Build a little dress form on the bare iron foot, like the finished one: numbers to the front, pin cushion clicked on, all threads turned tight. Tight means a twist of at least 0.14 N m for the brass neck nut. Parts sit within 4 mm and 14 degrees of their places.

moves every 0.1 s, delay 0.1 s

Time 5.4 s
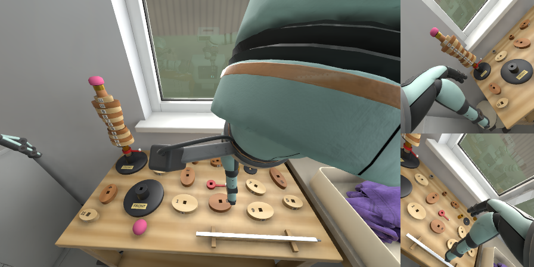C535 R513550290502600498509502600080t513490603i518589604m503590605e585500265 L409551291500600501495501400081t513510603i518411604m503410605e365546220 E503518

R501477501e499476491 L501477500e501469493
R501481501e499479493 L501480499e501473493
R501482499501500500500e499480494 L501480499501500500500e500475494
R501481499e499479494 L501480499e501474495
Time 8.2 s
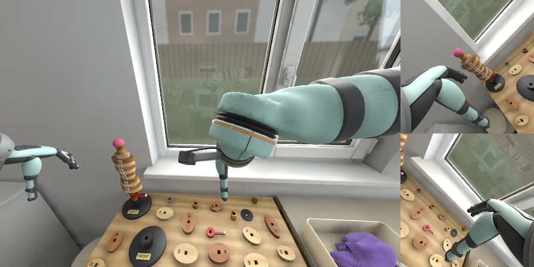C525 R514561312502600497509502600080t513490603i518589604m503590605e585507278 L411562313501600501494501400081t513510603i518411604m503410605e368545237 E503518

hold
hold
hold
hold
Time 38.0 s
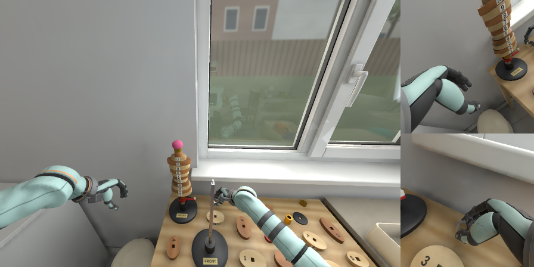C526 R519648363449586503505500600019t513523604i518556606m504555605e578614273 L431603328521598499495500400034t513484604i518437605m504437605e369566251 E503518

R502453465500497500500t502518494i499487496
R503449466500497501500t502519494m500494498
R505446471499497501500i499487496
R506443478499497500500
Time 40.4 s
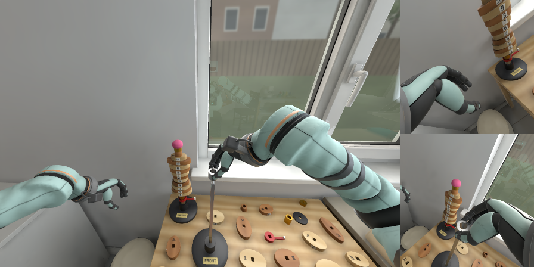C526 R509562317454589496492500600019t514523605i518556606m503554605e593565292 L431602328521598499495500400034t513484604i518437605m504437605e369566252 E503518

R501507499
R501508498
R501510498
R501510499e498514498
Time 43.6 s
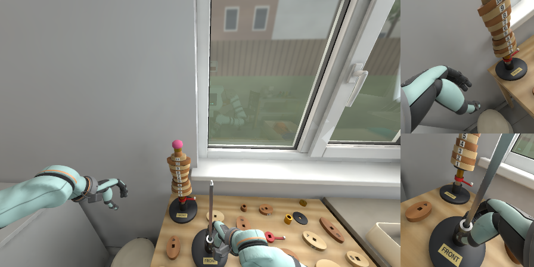C526 R508640316455589496492500600027t511521604i518560606m503562606e593619258 L431602328521598499495500400034t513484604i518437605m504437605e369566252 E503518

Rt501494500i500504500m500504500
hold
Rm500499500
Rt501499500i500499500
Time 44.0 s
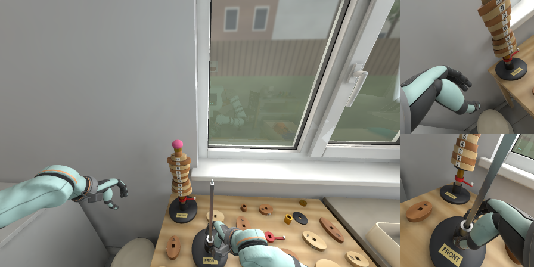C526 R508640316455589496492501600043t512512604i518568605m503568605e593619258 L431602328521598499495500400034t513484604i518437605m504437605e369566252 E503518

Rm500499500
hold
hold
R508487500t500495500i500505500m500504500
R519478501
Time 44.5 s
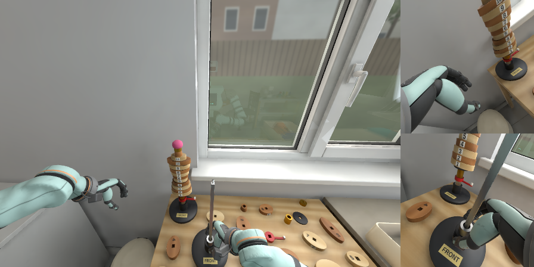C526 R508640316455589496492501600043t513512604i518567605m503567605e593619258 L431602328521598499495500400034t513484604i518437605m504437605e369566252 E503518

R535488504500497501500i500504500
R550502508500495502500
R557511510500494502500
R559514511500493502500
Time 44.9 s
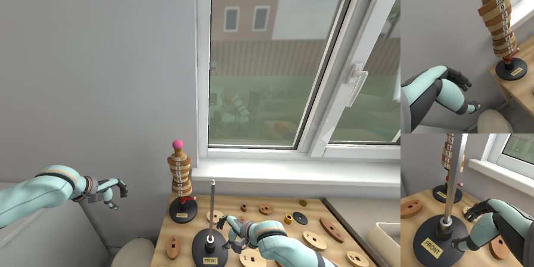C526 R525637319453588493487500599051t513507604i518572605m503571605e610609253 L431602328521598499495500400034t513484604i518437605m504437605e369566252 E503518

R560513511500492502500
R561511511500492502500
R560510511500493502500
R557511510500494502500e511487492
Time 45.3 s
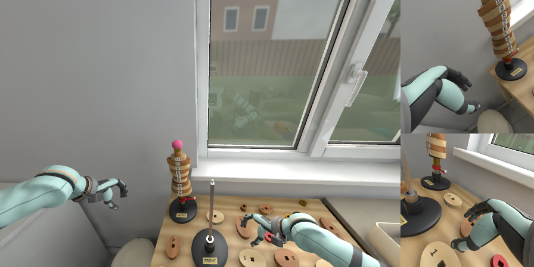C526 R548642323452587488476500597051t513507604i518572605m503571605e620599247 L431602328521598499495500400034t513484604i518437605m504437605e369566252 E503518

R547511507500495501500e503498493
R534509504500497501500
R517505501
R504501499
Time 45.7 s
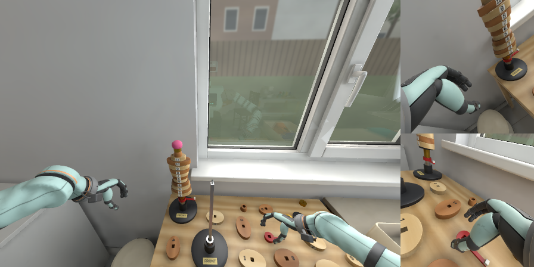C526 R569647327450585485470499595051t513507604i518572605m503571605e623596244 L431602328521598499495500400034t513484604i518437605m504437605e369566252 E503518

hold
hold
hold
hold
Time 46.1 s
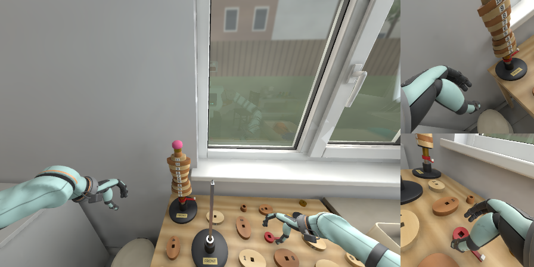C526 R570648327450585484470500595051t513507604i518572605m503571605e623596244 L431603328521598499495500400034t513484604i518437605m504437605e369566252 E503518

R499499499
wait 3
Ri499501500
Rt500496501i498505501m500491498
Rt500490500i497511500m501473483
Rt500485499i496514498m501467467
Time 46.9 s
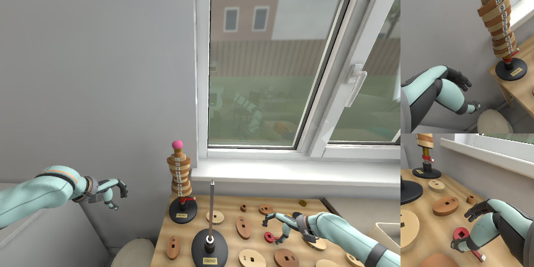C526 R570648327451586484470500595053t513506604i517573606m503570605e623596244 L431603328521598499495500400034t513484604i518437605m504437605e369566252 E503518

Rt500486499i496512498m501477463
hold
Ri499503499m501498489
Rm501499496
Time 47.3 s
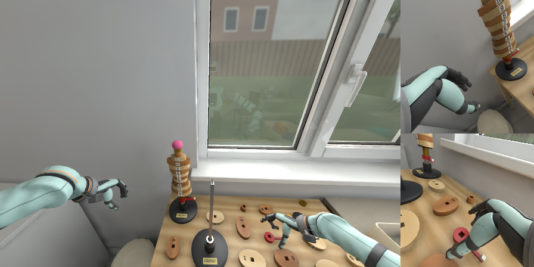C526 R570648327451586484470500595059t513491603i513589604m505537567e623596244 L431603328521598499495500400034t513484604i518437605m504437605e369566252 E503518

hold
hold
R500499499t500510502i500490502m500500499
R500500499t500516502i500484502
R500501499t500516501i500484501
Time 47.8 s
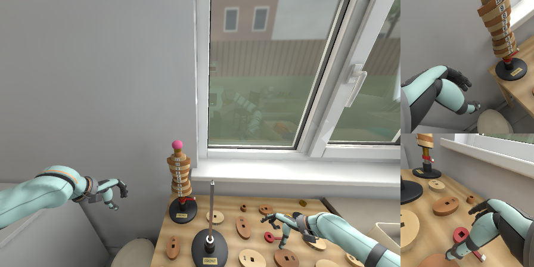C526 R570648327451586484470500595053t513494604i513584605m506536563e623596244 L431603328521598499495500400034t513484604i518437605m504437605e369566252 E503518

R500501499t500503501i500497501
R500500499500499500500t500509500i500491500m500500498
R500500499t500504500i500497500m499500500
R500501499t500507500i500494500m500500499
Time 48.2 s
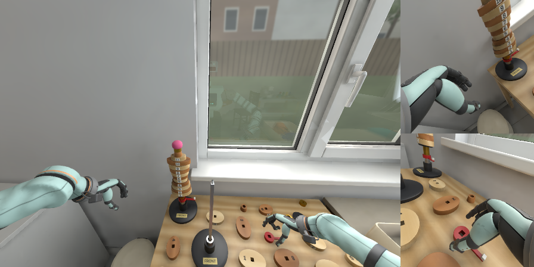C526 R570649327451586484469500595035t513506605i513571606m505536561e623597244 L431603328521598499495500400034t513484604i518437605m504437605e369566252 E503518

R500501499t501514498i501487498m500500498
R500500500t500497500i500501500m500500501
R500500500t500496500
R500501499
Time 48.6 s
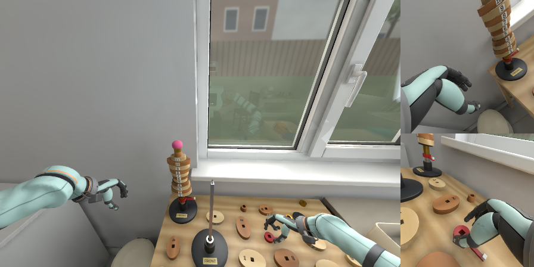C526 R570650327451585484469500595025t513513605i513565605m505536561e622597244 L431603328521598499495500400034t513484604i518437605m504437605e369566252 E503518

R500502499t500499500i500502500
R500506499
R500509499t500502500i500498500
R500508499t500503500i500497500
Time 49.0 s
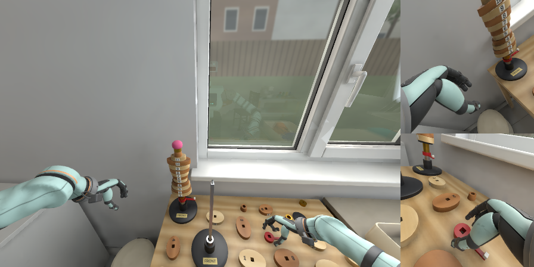C526 R570653327451585484469500595031t513509605i513569606m505536563e622599244 L431603328521598499495500400034t513484604i518437605m504437605e369566252 E503518

R500504499t501510499i501491499m500500498
R501501499t500501500i500498500m500501500
Ri500502500m500500501
Rt499496500m500500501
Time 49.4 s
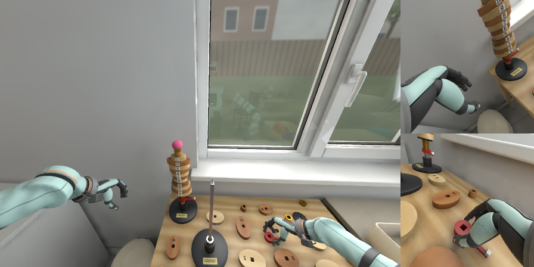C526 R570655327451585484469500595024t513514605i513564605m505537562e621600244 L431603328521598499495500400034t513484604i518437605m504437605e369566252 E503518

Rt499500500i499500500
R500499499t500501500i500499500
Rt500503500i500497500
Rt500505500i500495500
R500499499t500506500i500494500
Ri500494500
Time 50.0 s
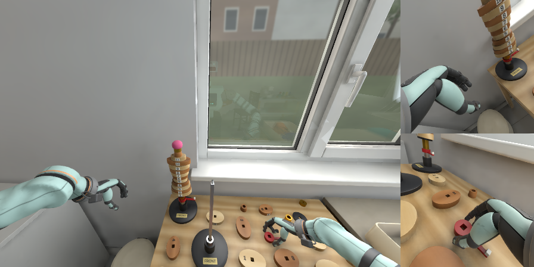C526 R570655327451585484469500595024t513514605i513564606m505537563e621600244 L431603328521598499495500400034t513484604i518437605m504437605e369566252 E503518

Rt500501500i500499500
Rt500508498i501492498m500500499
Rt501516496i502484496m500500497
Rt502521494i503479494
Rm500500497
Rt502520495i502479494m500500497
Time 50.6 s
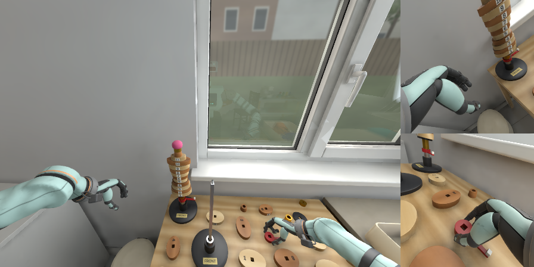C526 R570655327451585484469500595018t513518604i513560605m505537560e621600244 L431603328521598499495500400034t513484604i518437605m504437605e369566252 E503518

hold
Rm500500497
hold
R500496499
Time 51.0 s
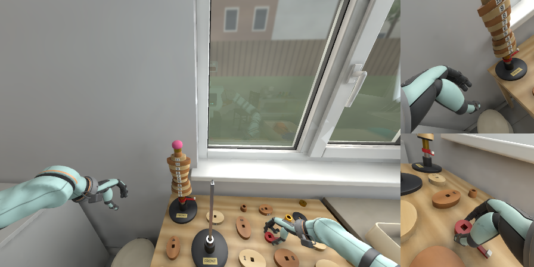C526 R570655327451585484469500595017t513518604i512560605m505537557e621600244 L431603328521598499495500400034t513484604i518437605m504437605e369566252 E503518

R499484499i503480494m500500498
R497470499
R490457499500499500500
R481449500m500501498
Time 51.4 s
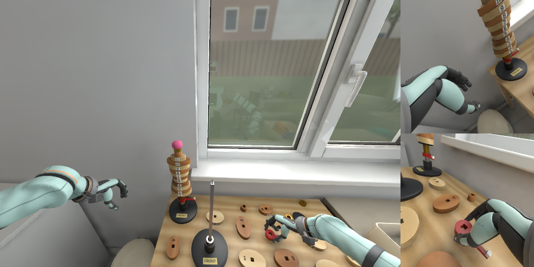C526 R570649327451586484469500595017t513518604i512560605m505537555e623597244 L431603328521598499495500400034t513484604i518437605m504437605e369566252 E503518

R473446500
R468445499500499500500
R466445499
R466446499
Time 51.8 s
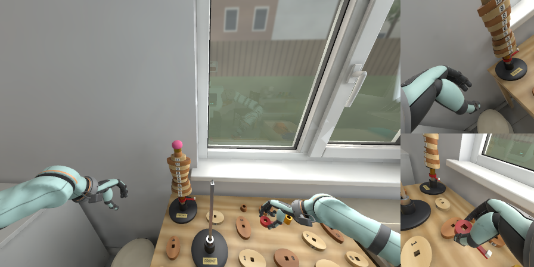C526 R559626327452586484468500595018t513518604i512560605m505538553e626585249 L431603328521598499495500400034t513484604i518437605m504437605e369566252 E503518

R466446499500499501500
R466446497
R466446496500499501500
R465446495500499500500
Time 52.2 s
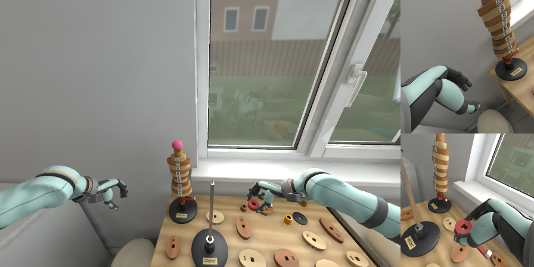C526 R544603327452586483467500594018t513518604i512560605m505538553e624575259 L431603328521598499495500400034t513484604i518437605m504437605e369566252 E503518

R465448494500499500500
R465448492500499501500t501520494
R464449490
R465452490500499501500
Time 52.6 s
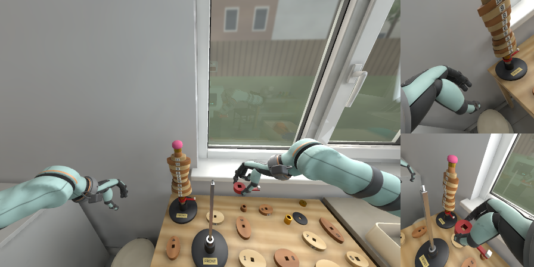C526 R528580324452586482466500594018t513518604i512560605m505538553e618563272 L431603328521598499495500400034t513484604i518437605m504437605e369566252 E503518

R471460490
R478470492
R489484495
R498494498
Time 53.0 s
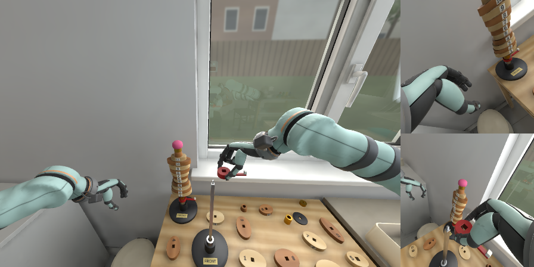C526 R515563321452586482465500594018t513518604i512560605m505538553e610552281 L431603328521598499495500400034t513484604i518437605m504437605e369566252 E503518

hold
hold
hold
hold
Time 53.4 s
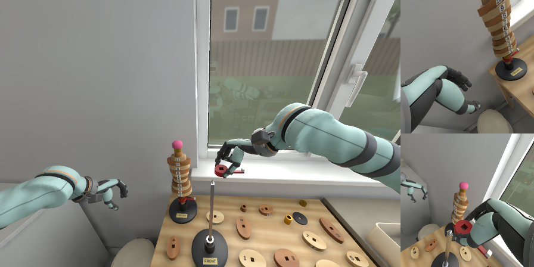C526 R514562321451586482465500594018t513518604i512560605m505538553e609552281 L431603328521598499495500400034t513484604i518437605m504437605e369566252 E503518

R501499498
hold
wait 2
R496500497t500520495
R492500494501500500500
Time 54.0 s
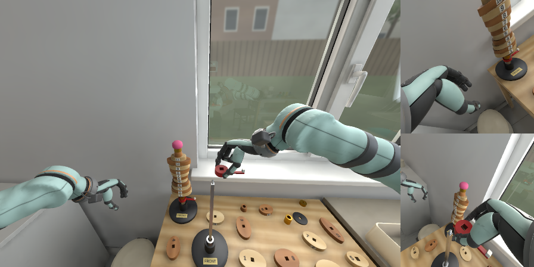C526 R514562320451586482465500594018t513518604i512560605m505538553e609552281 L431603328521598499495500400034t513484604i518437605m504437605e369566252 E503518

R490500493502500500500
R489501493
R492502494501499500500
R495502496
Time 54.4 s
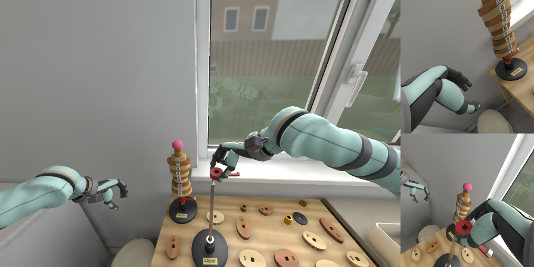C526 R510563318452586483465498594018t511518604i512560605m505538553e607551283 L431603328521598499495500400034t513484604i518437605m504437605e369566252 E503518

R498503498
R501505499
R501507499e500509501
R501508498e500510501
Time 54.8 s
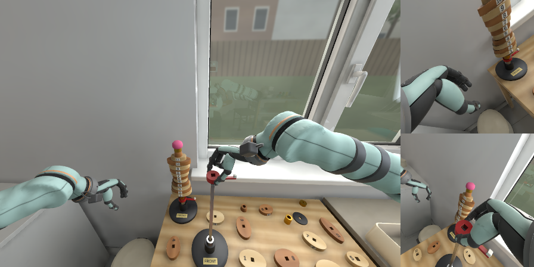C526 R509565318452586483464498593018t511518604i512560605m505538553e606553283 L431603328521598499495500400034t513484604i518437605m504437605e369566252 E503518

R501510498e500510500
R501510499
R501506499
hold
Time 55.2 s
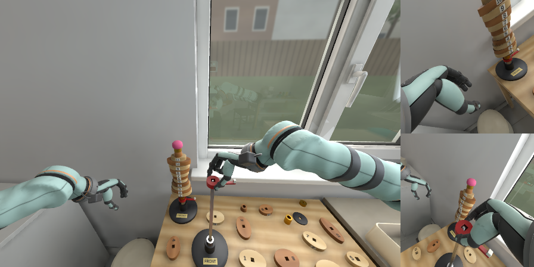C526 R509570318452586483464498593018t511518604i512560605m505538553e606557283 L431603328521598499495500400034t513484604i518437605m504437605e369566252 E503518

hold
hold
R500513498
R500528498
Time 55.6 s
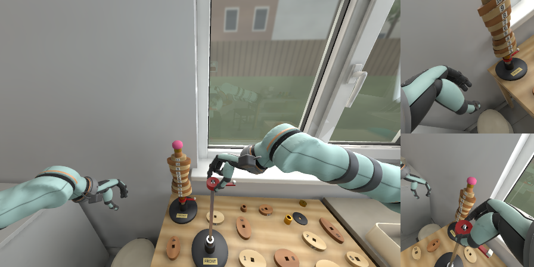C526 R509571318452586484464498593018t511518604i512560605m505538553e607557283 L431603328521598499495500400034t513484604i518437605m504437605e369566252 E503518

R501535498
R501539498
R500541497t503520494
R500541497
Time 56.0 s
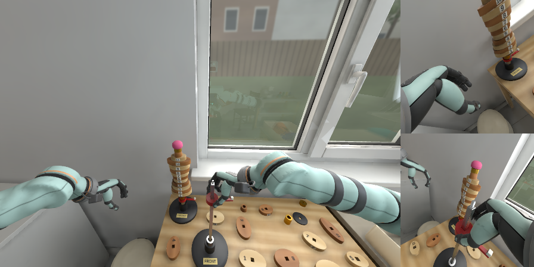C526 R508588317452586483464498593018t511518604i512560605m505538553e608567282 L431603328521598499495500400034t513484604i518437605m504437605e369566252 E503518

R500541498
R500541498
R500541497
R500540497
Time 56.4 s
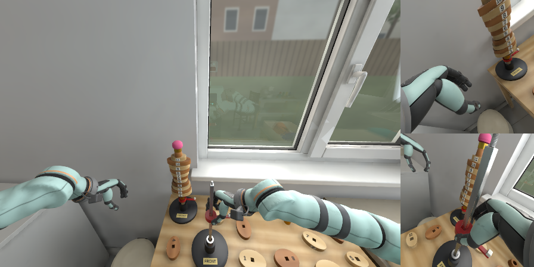C526 R508607317452586483464498593018t512519604i512560605m505538553e608580279 L431603328521598499495500400034t513484604i518437605m504437605e369566252 E503518

R500540497
R500540497
R499538496
R500534496
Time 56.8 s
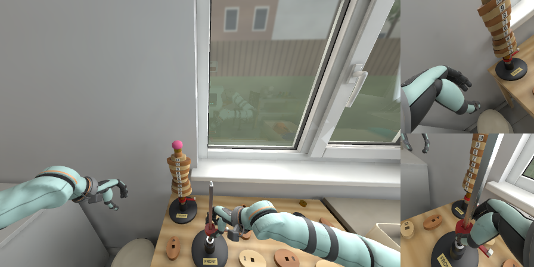C526 R508625316452586484464498593017t512520604i512561605m505538553e606592273 L431603328521598499495500400034t513484604i518437605m504437605e369566251 E503518

R499528496t502517496i504478494
R499521496t502513497i503483496
R499511496t501504499i501494499
R499504496t500499500i499500500
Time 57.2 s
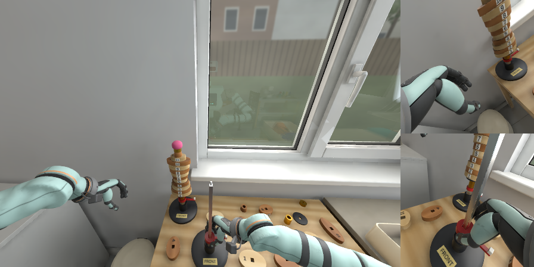C526 R508636316452586484464497593016t511521603i512563605m505538553e605599269 L431603328521598499495500400034t513484604i518437605m504437605e369566251 E503518

Rt500497500i499500500
Rt500496500i500499500
Rt500496500i501500500
Rt501493501i501503500m500500501
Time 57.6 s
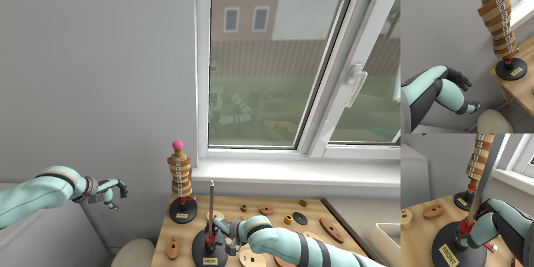C526 R508637316452586484464498593021t511518603i511566605m505538553e605600269 L431603328521598499495500400034t513484604i518437605m504437605e369566252 E503518

Rt501489501i501508500m500499505
Ri501508500m500498506
Ri501504500m500499506
Ri500499500m500500505
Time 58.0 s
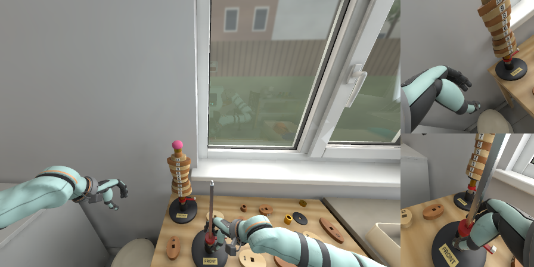C526 R508637316452586483464498593033t512509604i513573605m505536558e605600269 L431603328521598499495500400034t513484604i518437605m504437605e369566252 E503518

Ri500498500
Ri500499500
Rm500500501
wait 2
R506487501501501500500
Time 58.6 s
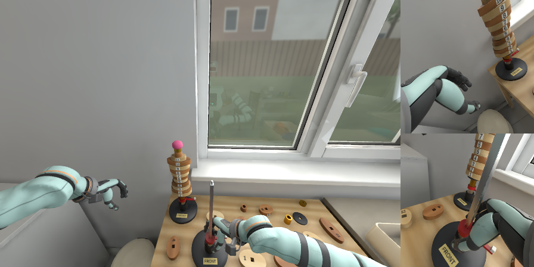C526 R508637316452586483464498593034t512507604i513572605m505536562e605600269 L431603328521598499495500400034t513484604i518437605m504437605e369566252 E503518

R514477504500502500500t500503500i500497500
R528480509500506500500t500505500i500495500
R541489514500510500500
R549499516500513500500
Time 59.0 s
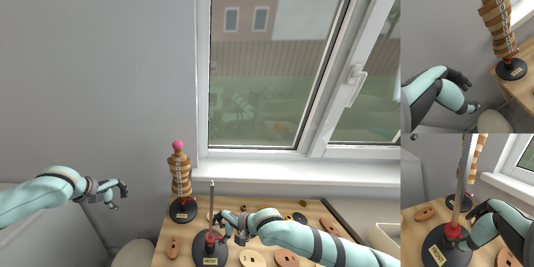C526 R517630319451586487470497596030t512510604i513569605m505536562e610595268 L431603328521598499495500400034t513484604i518437605m504437605e369566252 E503518

R553506518499515500500t501510499i501491499m500500499
R553509519499517500500t500502500i500497500m500500501
R553510519500518500500t500499500i500501500
R553510519500519500500
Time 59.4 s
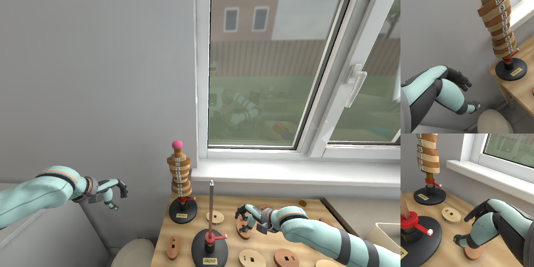C526 R539633328449586498494499600021t513515604i513563605m505536562e619591259 L431603328521598499495500400034t513484604i518437605m504437605e369566252 E503518

R553509519500519500500
R553508517500519500500
R553508515500519499500
R554508512500519500500
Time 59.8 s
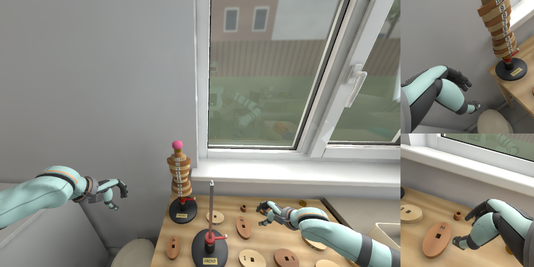C526 R563637337450586512522499598026t512512604i513566605m505536563e624590251 L431603328521598499495500400034t513484604i518437605m504437605e369566252 E503518

R555508510500518500500
R555509508500516500500
R552508506500514500500
R542506504500511499500
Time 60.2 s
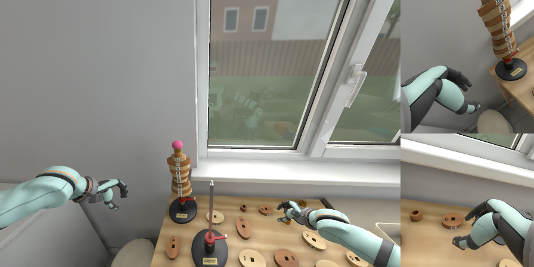C526 R587641342454585524546500589026t512512604i513566605m505536563e627589245 L431603328521598499495500400034t513484604i518437605m504437605e369567252 E503518

R531504502500507499500
R516501500500504500500
R505499499
hold
